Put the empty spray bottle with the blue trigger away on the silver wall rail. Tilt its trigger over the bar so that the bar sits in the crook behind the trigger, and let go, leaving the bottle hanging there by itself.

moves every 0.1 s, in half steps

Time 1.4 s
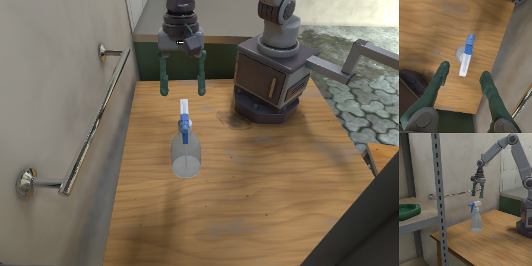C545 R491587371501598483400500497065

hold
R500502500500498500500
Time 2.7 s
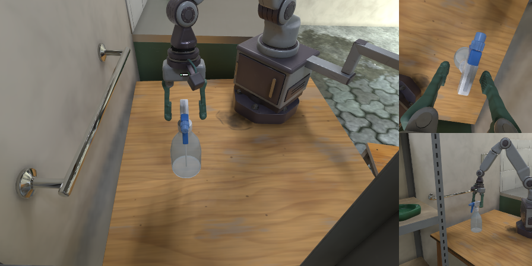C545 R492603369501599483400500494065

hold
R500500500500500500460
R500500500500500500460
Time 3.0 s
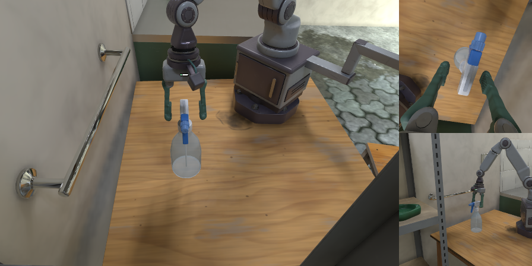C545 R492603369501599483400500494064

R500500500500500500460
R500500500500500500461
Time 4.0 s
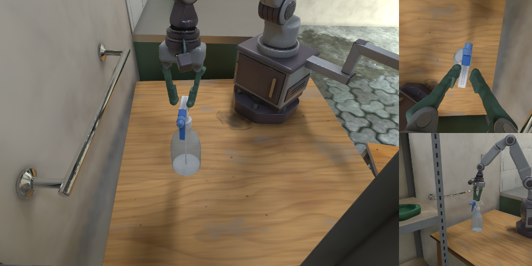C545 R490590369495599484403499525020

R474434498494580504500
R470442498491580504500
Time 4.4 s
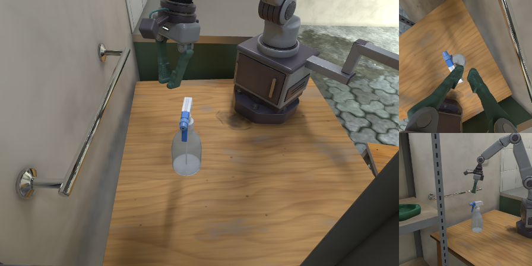C545 R483578368482597484433500574010

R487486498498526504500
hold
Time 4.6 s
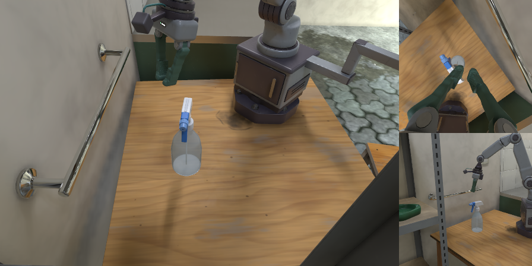C545 R482577368480597485437499578010

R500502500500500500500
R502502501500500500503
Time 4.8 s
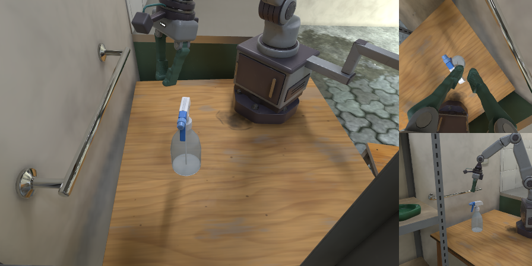C545 R482578368480597485437499578010

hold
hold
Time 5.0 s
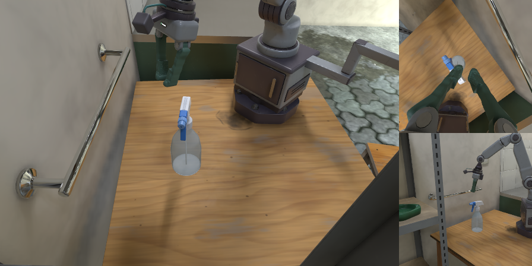C545 R482578368480597485437499578013

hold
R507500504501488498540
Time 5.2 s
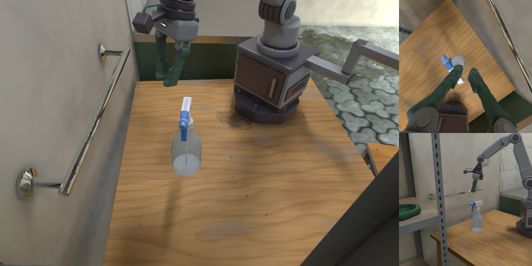C545 R483578368481597485437499577016

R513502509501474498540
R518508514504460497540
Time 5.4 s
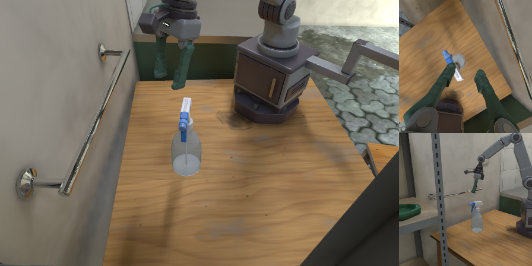C545 R484578370483597483428499569052

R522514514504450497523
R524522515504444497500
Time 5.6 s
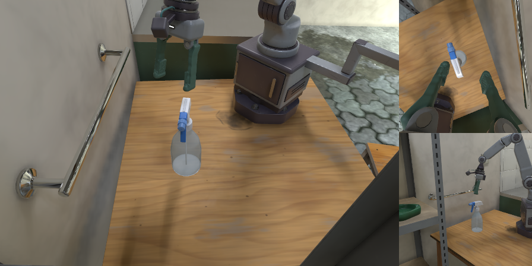C545 R487580371488598482416499554065

R522528514504444497500
R520536510505444498500
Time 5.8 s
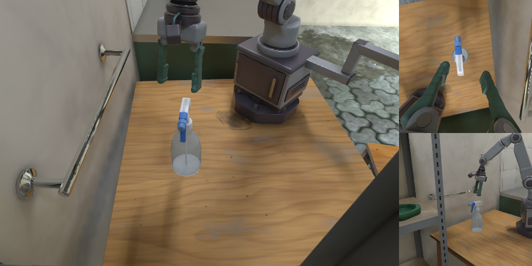C545 R489583372492598481406499535065

R517544506505448498500
R513556502505460498500
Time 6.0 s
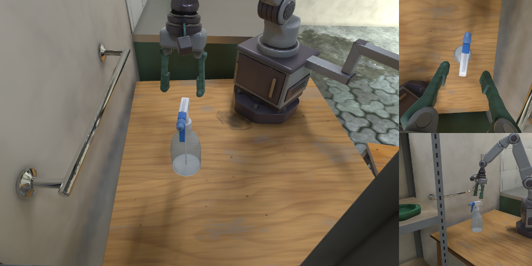C545 R491589373496598482401500517065

R508564497503474499500
R504558493500486500500
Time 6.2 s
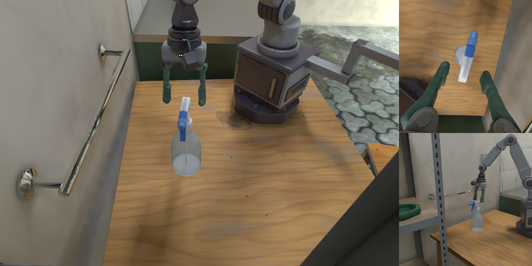C545 R492596372498599483400500509065

R500548491500496500500
R499536493
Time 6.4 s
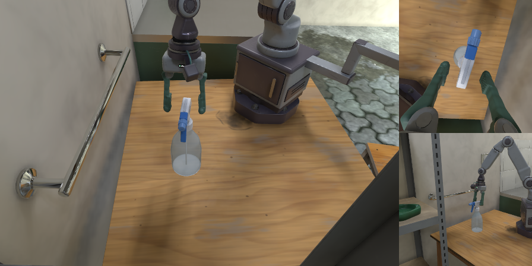C545 R492600371498599483400500508065

R500526496
hold
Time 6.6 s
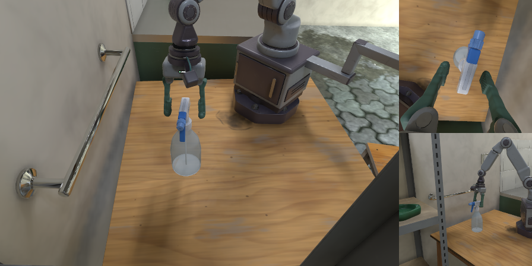C545 R492603371498599483400500509065

R500504500
R500500500
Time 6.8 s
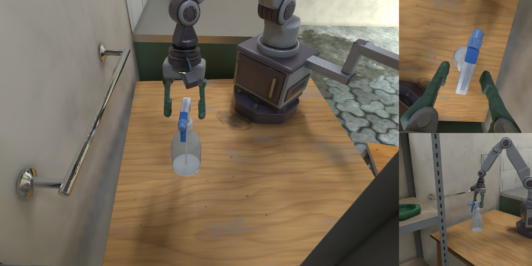C545 R492603371498599483400500509065

hold
hold
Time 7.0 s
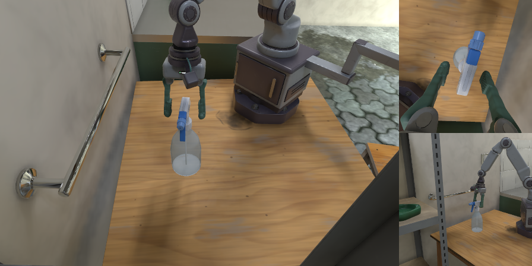C545 R492603371498599483400500509065

R500500500500500500460
R500500500500500500460
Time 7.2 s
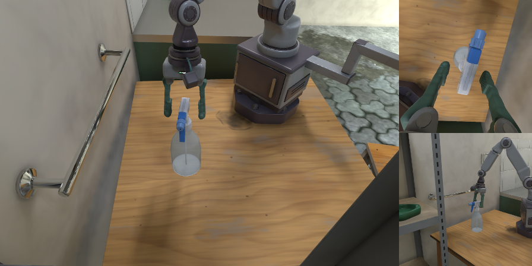C545 R492603371498599483400500509060

R500500500500500500460
R500500500500500500460
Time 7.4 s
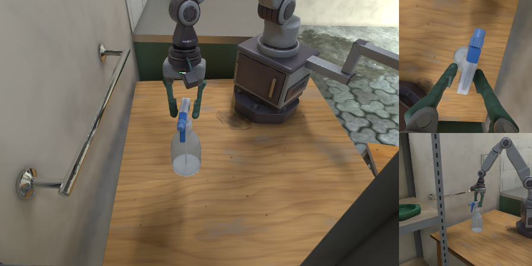C545 R492603371498599483400500509024

hold
hold
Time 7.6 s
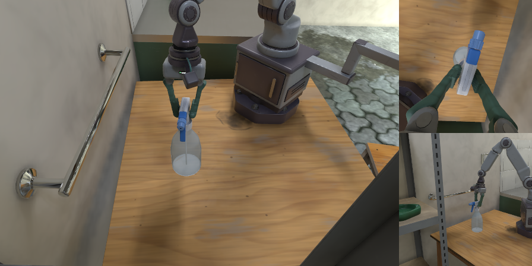C545 R492603371498599483400500509019

R500494500500502500500
R498478499500506500500
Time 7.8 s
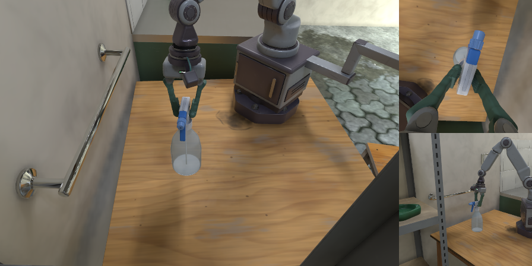C545 R492603371498599483400500509019

R496458498500518500490
R492440498500542500500
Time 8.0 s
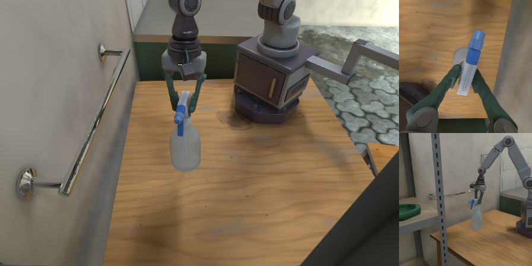C545 R491597371497599483402500519019

R484428496499562502500
R478430495496570503500
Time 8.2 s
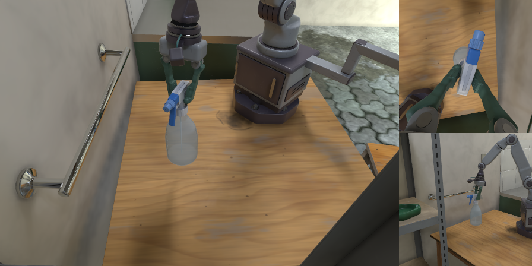C545 R489589371491598484409499543019

R471436494492572503500
R468444493491574504500
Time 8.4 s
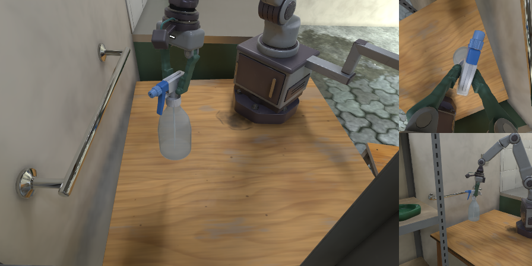C545 R487584370487598484420499560019

R465452493492574507500
R461462493494574508500
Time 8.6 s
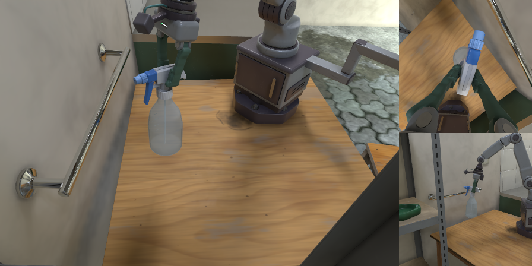C545 R482577369479597487445499583019

R460470495495574509500
R459478497497572510500
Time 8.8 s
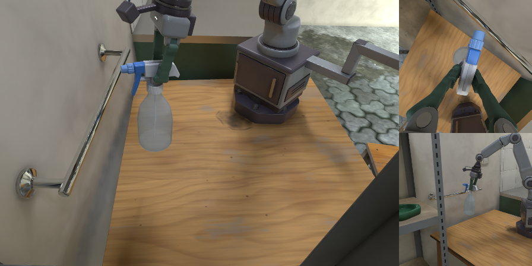C545 R479575369475596491462499593019

R461486498496568512500
R467494499497552510500
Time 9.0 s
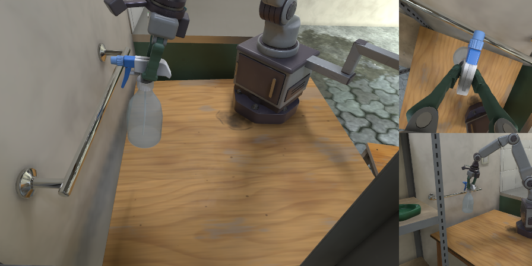C545 R473573369468595498492499600019

R475498501498534508500
R487500500498518504500
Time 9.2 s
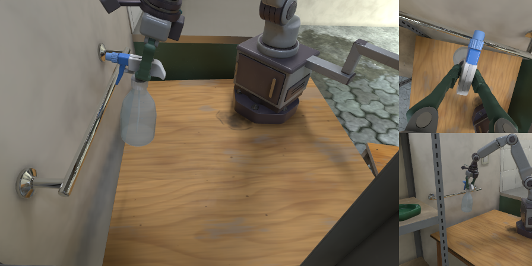C545 R471573369466594502502499600019

hold
hold
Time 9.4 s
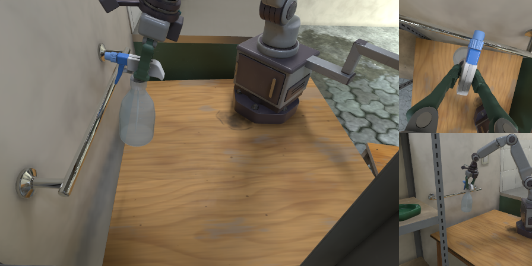C545 R471573369466594502504500600019

R496502500
R479506501
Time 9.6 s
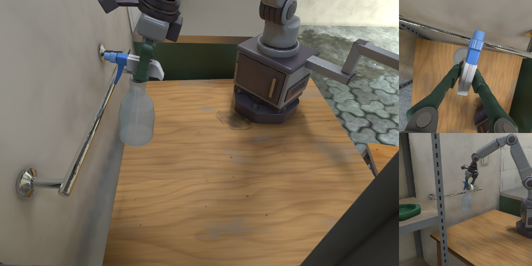C545 R470573369466594502504500600019

R463510501501500498500
R462516501
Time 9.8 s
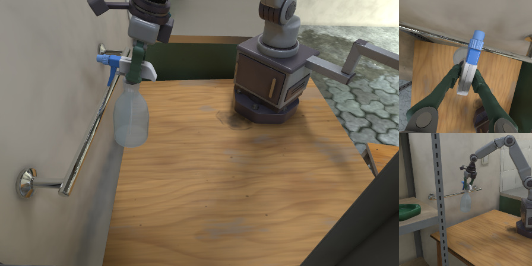C545 R466575369467594502504499600019

R464520500
R473522500
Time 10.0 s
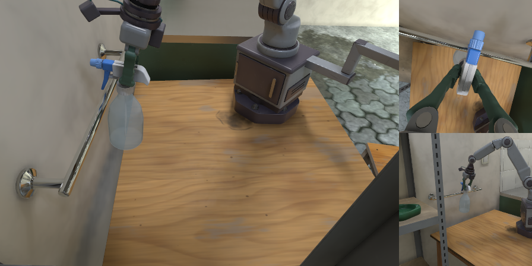C545 R463577369467594502504499600019

R479524501
R486524502
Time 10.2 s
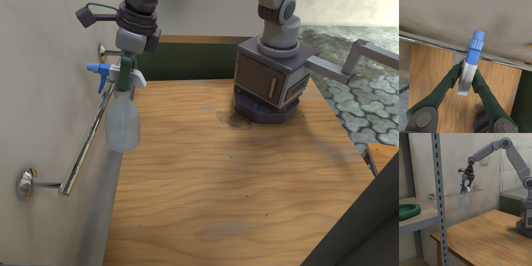C545 R460580370467594502504499600019

R491524500
R494522499
